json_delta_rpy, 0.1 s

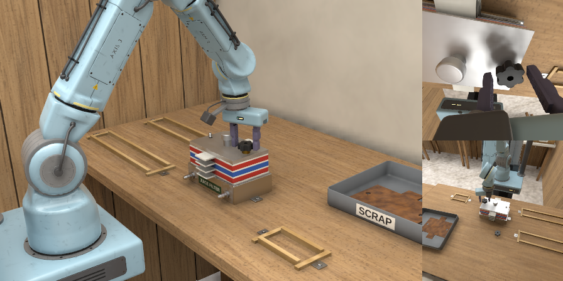R 511 7 138, 1 0 -100, 38 -93 0, 47. Base. Camera -273 -1059 634, 52 78 -35, 82 -57 -5

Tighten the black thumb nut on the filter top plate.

{"arm": {"position": {"x": -3.3, "y": -2.8, "z": 0.0}, "rotation": {"roll": 0.0, "pitch": 0.1, "yaw": 12.8}}}
